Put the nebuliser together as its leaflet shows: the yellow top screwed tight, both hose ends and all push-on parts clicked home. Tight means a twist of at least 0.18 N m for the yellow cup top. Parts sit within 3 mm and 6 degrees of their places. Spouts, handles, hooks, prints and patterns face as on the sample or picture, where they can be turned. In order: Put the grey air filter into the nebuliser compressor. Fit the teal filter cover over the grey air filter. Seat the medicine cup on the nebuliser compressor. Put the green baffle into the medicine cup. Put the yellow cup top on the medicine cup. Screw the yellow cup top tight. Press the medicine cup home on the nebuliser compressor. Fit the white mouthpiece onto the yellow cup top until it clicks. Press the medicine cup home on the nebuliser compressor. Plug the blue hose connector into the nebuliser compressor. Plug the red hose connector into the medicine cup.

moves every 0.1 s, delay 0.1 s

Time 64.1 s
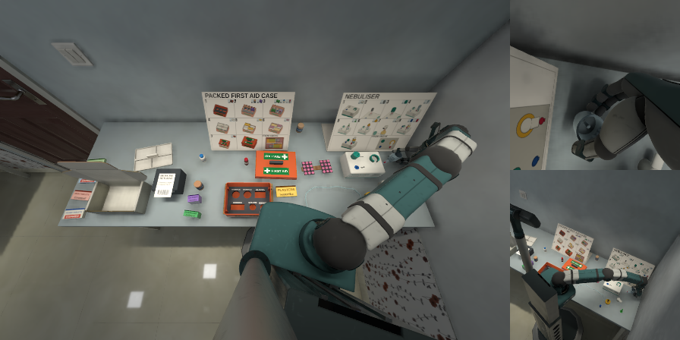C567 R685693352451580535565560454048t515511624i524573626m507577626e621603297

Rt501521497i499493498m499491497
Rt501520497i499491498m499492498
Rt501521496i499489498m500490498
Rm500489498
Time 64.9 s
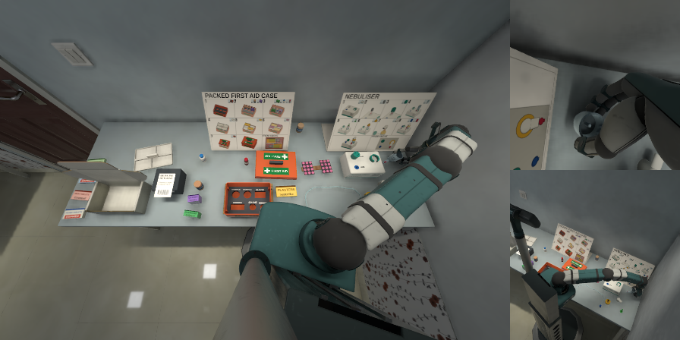C567 R685693352451580535565560454039t515517624i524570625m506573625e621603297

Rt502518497i499489498m500489497
Rt501510499i499492499m500493499
hold
Rt501512498
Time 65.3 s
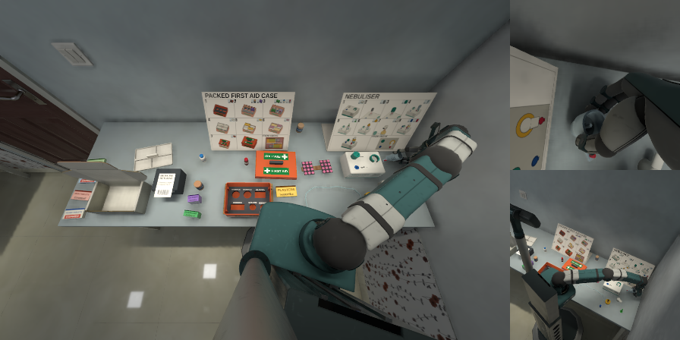C567 R685693352451580534565560454033t515521624i524568625m506569625e621603297

R500498500i499494498
R500491500
R500481500
R500468500
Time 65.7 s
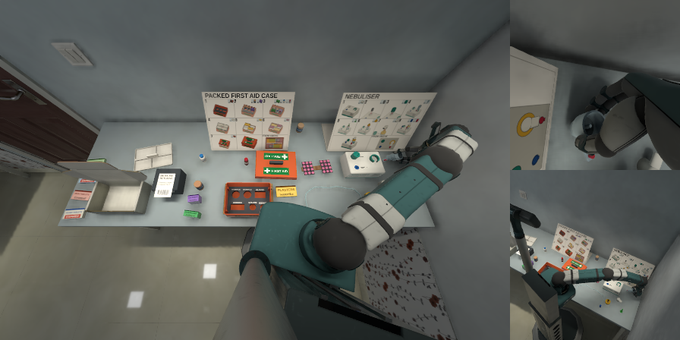C567 R685692351451580534565560454033t515520624i524567625m506569625e620602296

R499458500
R497452499500497499500
R494452499501494499500
R489463499501489498500
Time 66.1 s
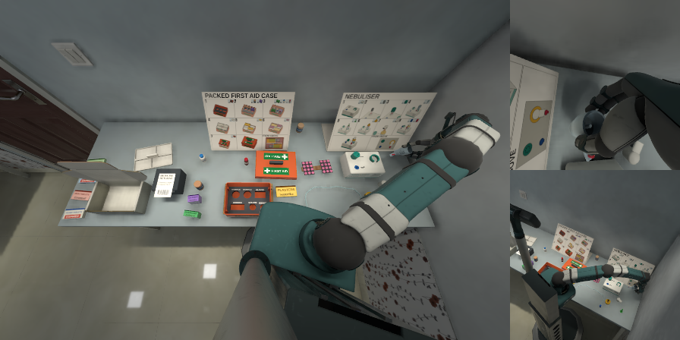C567 R684675351451580534566560455033t515520624i524567625m506569625e619590295

R484477499502485497500
R482489498502483496500
R483495498501482496500t501515497i499493498m500493497
R483498498501482496500t501513498m500494498
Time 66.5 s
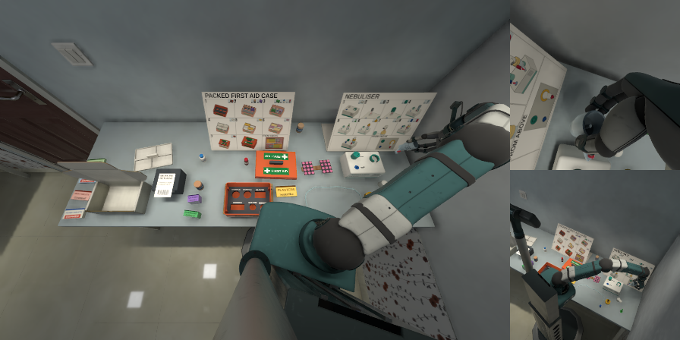C567 R678664350448582526577557471033t515520624i524567625m506569625e613574293

R483499499501483496500
R483499499501483496500i499494499
R482499499501483496500
R482499499501483496500
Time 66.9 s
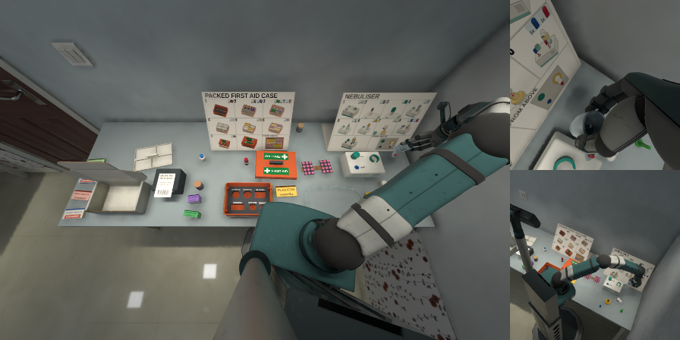C567 R671663349448585514585553494033t515520624i524567625m506569625e609566292

R483500498501483496500
R483500498501483495500
R483499499501483495500
R481499499500483495500
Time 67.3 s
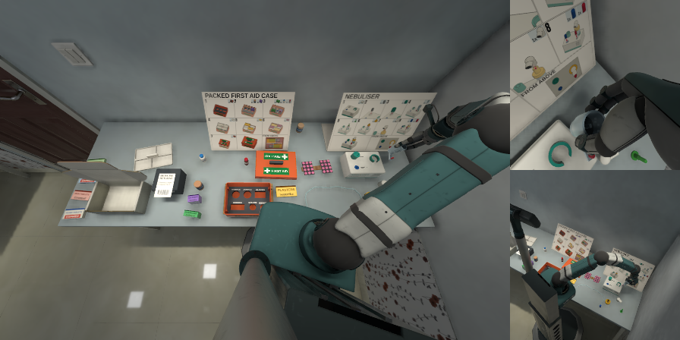C567 R663663348453588502587546517033t515520624i524567626m506569625e604559291

R478500498500484496500
R472502496500487497500
R468506496500490498500
R476511497
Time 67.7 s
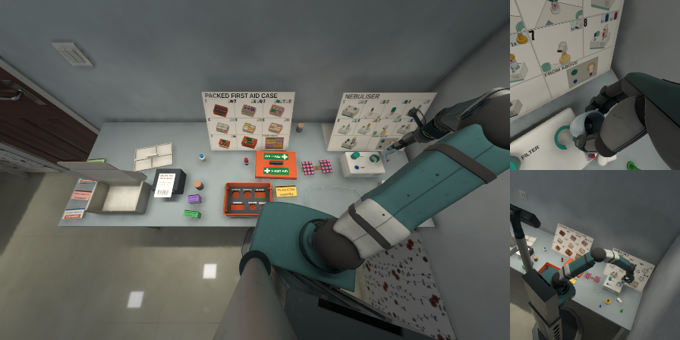C567 R654664347459591491583541537033t515520624i524567626m506569625e598553290

R489515499500498500500
R497511500
hold
R500500500
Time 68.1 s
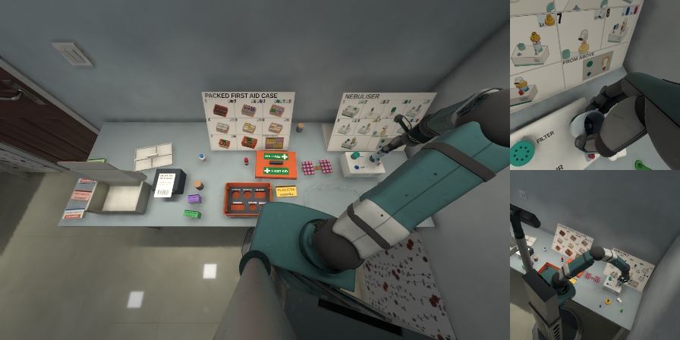C567 R647669346461591489582540542034t515520624i524568626m506569625e596552290

hold
hold
hold
R500500499501499498500
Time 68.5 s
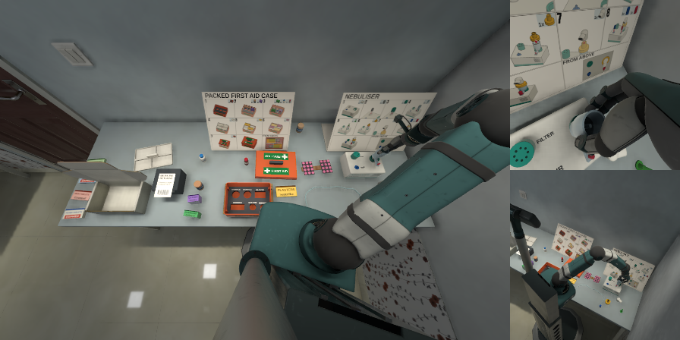C567 R647669346461591489582540542034t515520624i524568626m506570625e596552290

R500500499502497496500
R500500498503496495500
R500500498504496494500
R500501498504496494500
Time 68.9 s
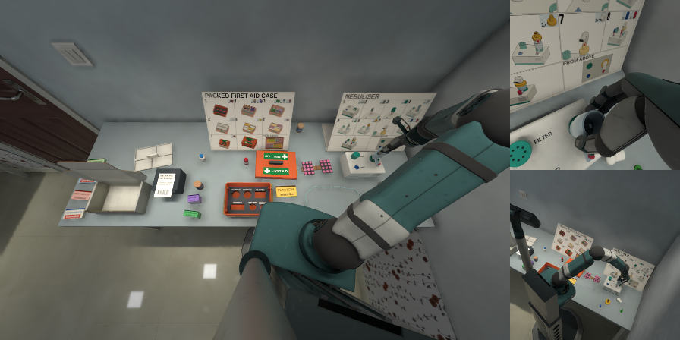C567 R648669345466593491582535546034t515520624i524568626m506570625e595551290

R500501498503496494500
R500500499503496495500
R500500499502497495500
hold
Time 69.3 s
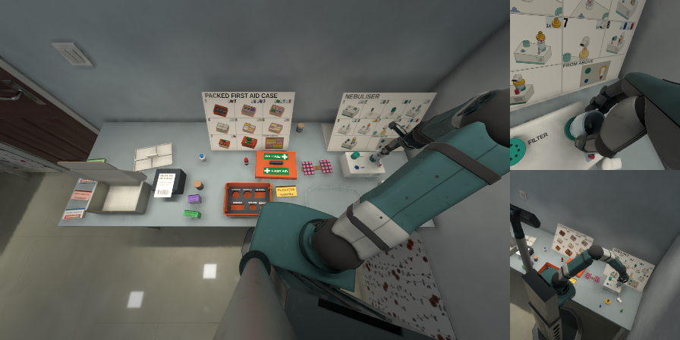C567 R648669345475596494582525552034t515520624i524568626m506570625e594549288

hold
R500500500500500500500
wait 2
R500502500
R500505499t502513498i498493498
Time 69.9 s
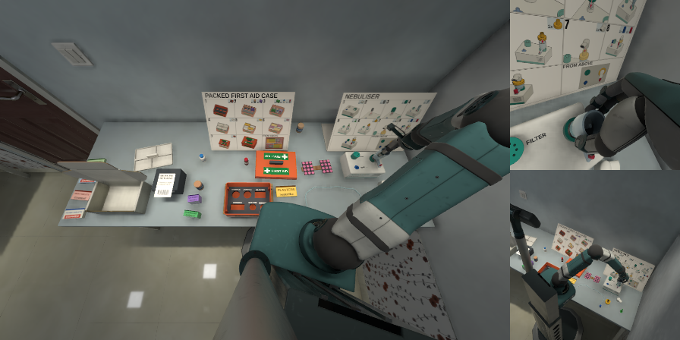C567 R648670344477597494581523553034t515520624i524568626m506570625e594549288

R499506499
R499505500
R500505500
R500505500
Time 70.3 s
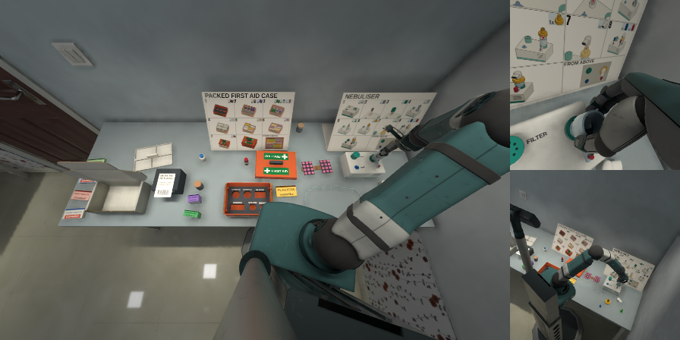C567 R648672344477597494581523553034t516520624i523568626m506569625e594550288

R500505500
R500505500
hold
hold
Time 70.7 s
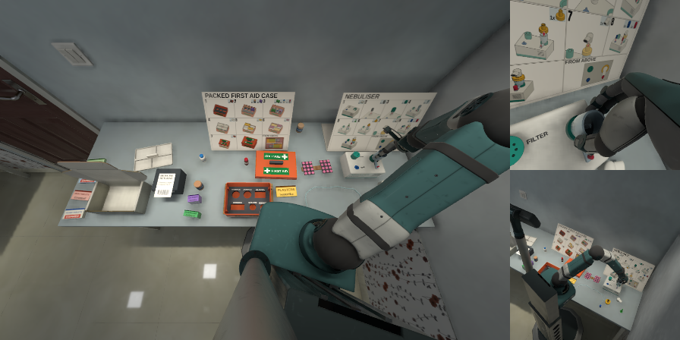C567 R648674344477597494581523553034t516520624i523568626m506569625e595551289

Rt500515497i499492498m500493498
Rt500517496i499491497m500492497
Rt500514497i499493498m500494498
Rt500504499i499498499m500498499
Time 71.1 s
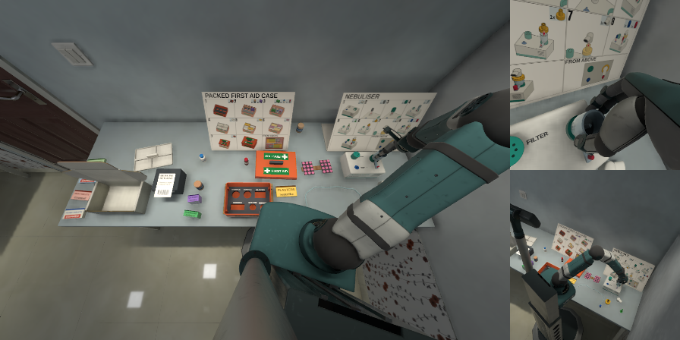C567 R648674344477597494581523553034t516520624i524568625m506569625e595551289

Rt500499500i500501500m500501500
Rt500497500i500503500m500503500
Rt500495500i500505500m500505500
Rt499485500i500519500m500517500
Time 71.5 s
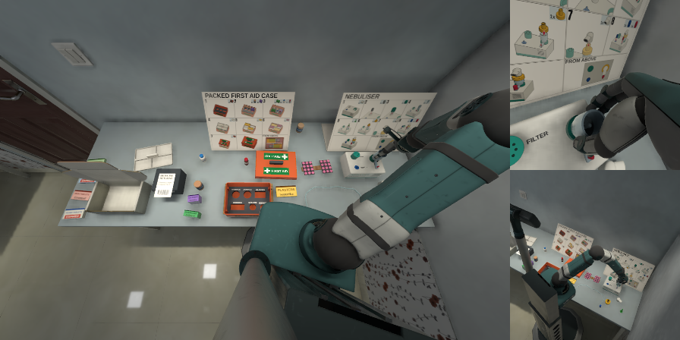C567 R648674344477597494581523553039t516517624i524571625m506572625e595551289

R500498500t499489500i500516500m500514500
R500491500t499495500i500510500
R500484500501499499500i500502500
R499478500502498497500
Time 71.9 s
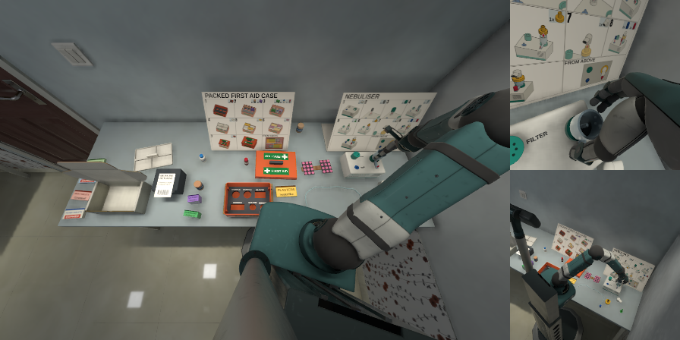C567 R648672344477597494581522554065t515506624i524587625m506586625e595550289

R498476500502496495500i500499500
R497483499503494492500
R496493499504492490500
R497499499504492489500
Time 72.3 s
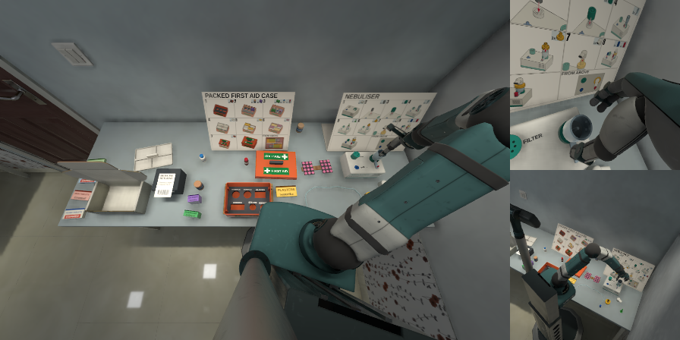C567 R647664344487599497579512560064t515507624i524586626m506586625e590545285

R497501499504493490500
R497501499503495492500
R498501499502496494500
R499500500
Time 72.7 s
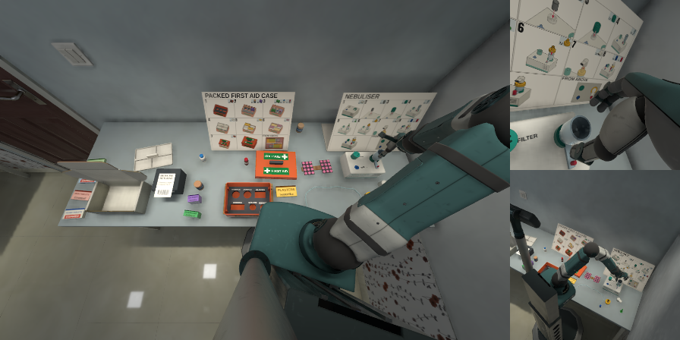C567 R647664344501600502574498568064t515507624i524586626m506586625e588543284

hold
R500500500500500500500
hold
R500501500t500506500i500495500m500494500
R500505500t500502500i500499500m500499500
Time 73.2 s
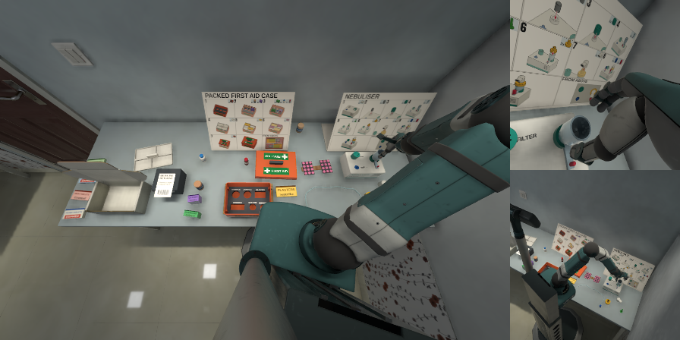C567 R647664344502600502573497569064t515507624i524586626m506586625e588543283

R500511500t500509500i500496500m500496500
R501514500t500504500i500495500m500495500
R501515500t500504500m500495500
R500513500t500503500i500495500m500495500
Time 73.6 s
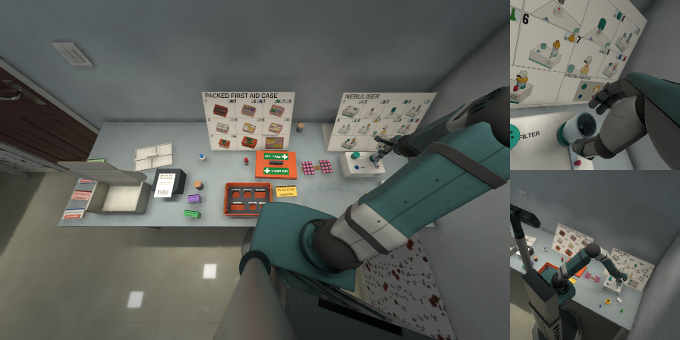C567 R647669344502600502573497568051t515514624i524580626m506580625e590545285

R499510500t500505500i500498500m500498500
R500505500t501513498i500494499m500495499
R500502500t500502500i500497500m500498500
Rt500497500i500501500m500500501
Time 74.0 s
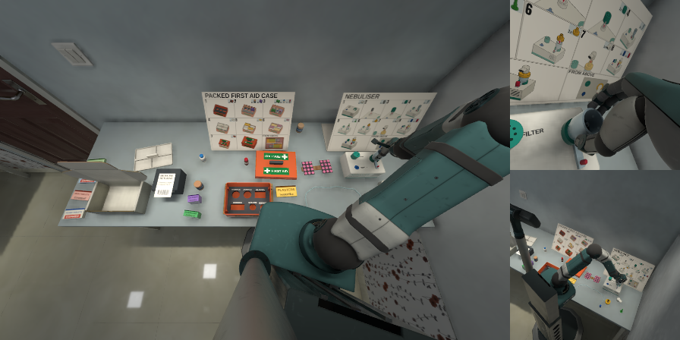C567 R647672344502600502573497568037t516523624i524575625m506575625e592547287

Rt499494501m500501501
Rt500499500i500499500m500499500
Rt500505500i500495500m500494500
hold
Rt500505500i500495500m500495500
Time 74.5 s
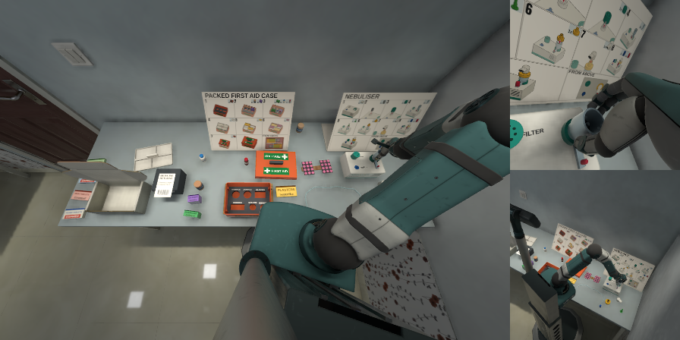C567 R647672344502600502573497568040t515519624i524574625m506574625e592547287

Rt500499500i500495500m500500499
Rt500506499i500498500m500496499
Rt501517496i499494498m500492497
Rt501520495i499493498m500491497
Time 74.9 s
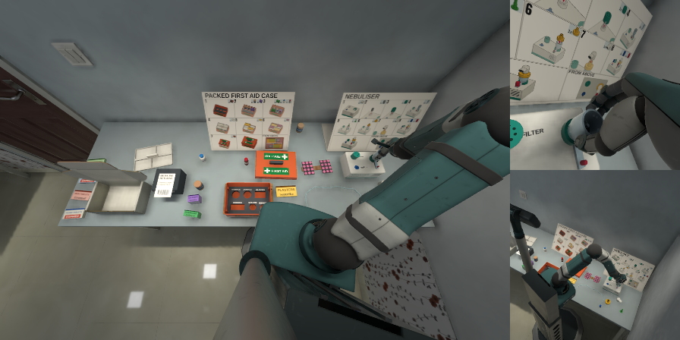C567 R647672344502600502573497568035t515520625i524570626m506571625e592547287

hold
Ri499491498m500490497
hold
hold
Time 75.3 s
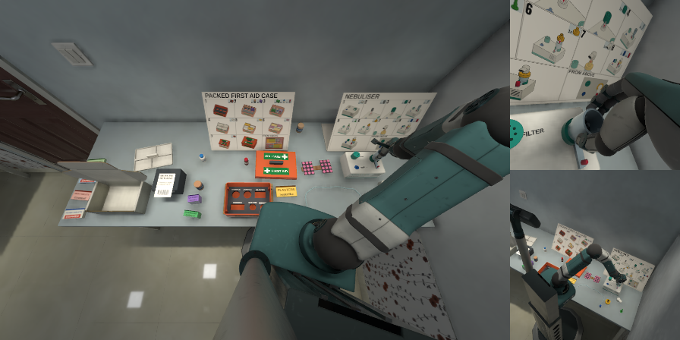C567 R647672344502600502573497568033t515523624i524570625m507571625e592547287

R499502499
R499504499
R499504499
Rt502521495i499490498m499489497
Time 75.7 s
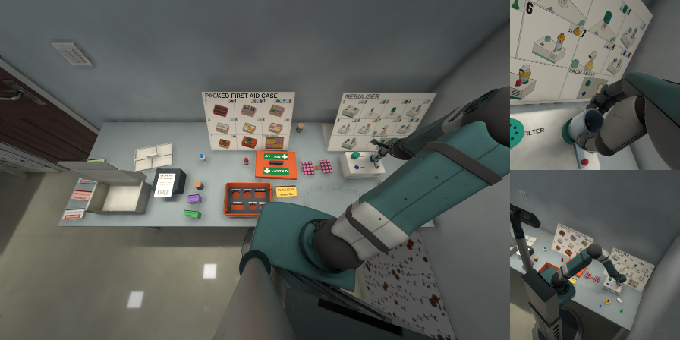C567 R647673344503600502573497568033t515523624i524570625m507571625e592547288

Rt502522494i498488497m499487496
Rt502525493i498487497m499485495
R499502499
R499501499
R500500500
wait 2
Rt501513497i499493499m500493498
Rt500501500i500500501m500499500
Rt500498500i500502500m500502500
Rt500496500i500504500m500504500
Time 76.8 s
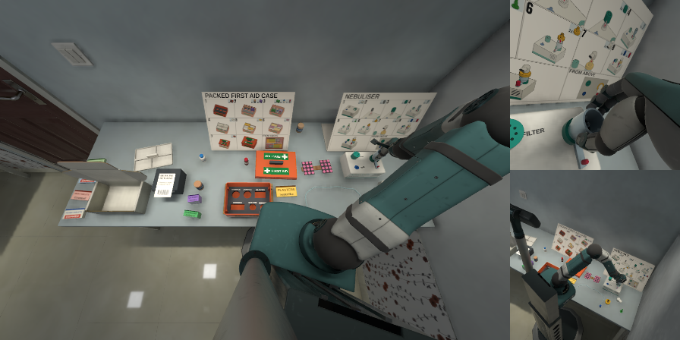C567 R647673344502600502573497569035t515523624i524572626m506573626e592547288

Rt500490500i500509499m500509499
Rm500509499
Rt500494500i500504500m500504500
hold
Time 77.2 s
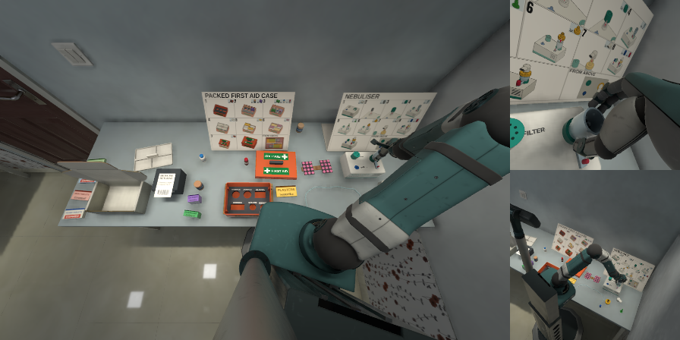C567 R647673344502600502573497568052t515514624i524581625m506582625e592548288

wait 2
R500495500
R500487500
R504481493500502500500
R511480481500504500500
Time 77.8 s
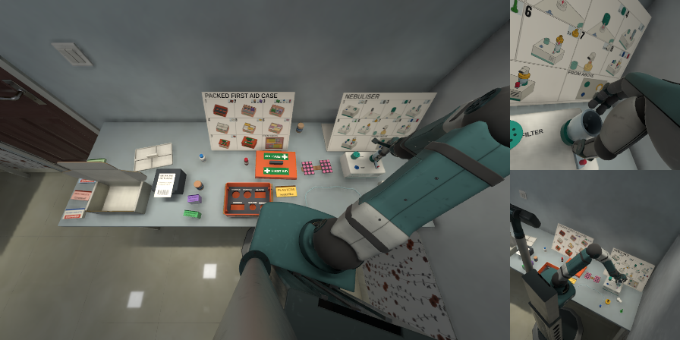C567 R647671344502600502573497568053t515513624i524581626m506581625e591546286

R517485469500507500500
R522494460500510500500
R526499455501511499500
R527500453501511498500
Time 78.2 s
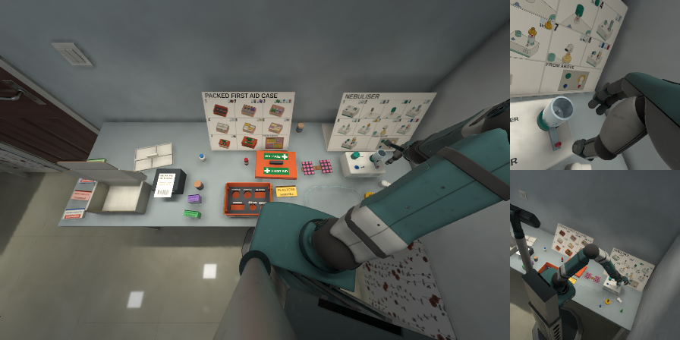C567 R653664332503600502579496561053t515513624i524581626m506581625e590542279

R527500453501511498500
R526500453500511499500
R527502453500511499500
R527506453500511498500
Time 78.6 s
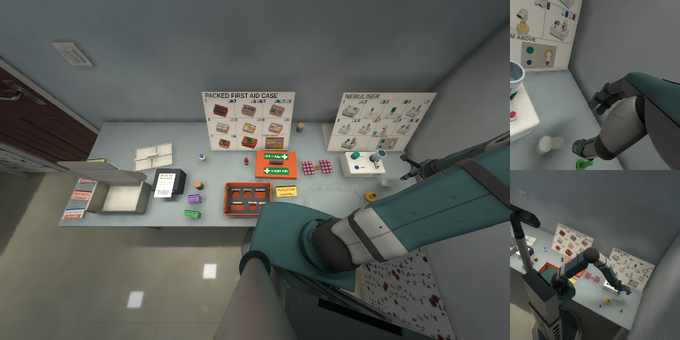C567 R664664313505600503588494546053t515513624i524581626m506581625e594541271

R522515460500510499500
R515527471500507499500
R509532483500504499500
R505527492
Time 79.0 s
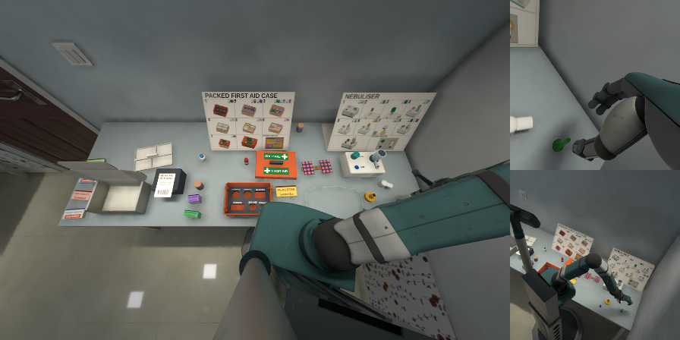C567 R673671297507600503594492533053t515513624i524581626m506581625e602545267

R502516497
R500506499
hold
hold
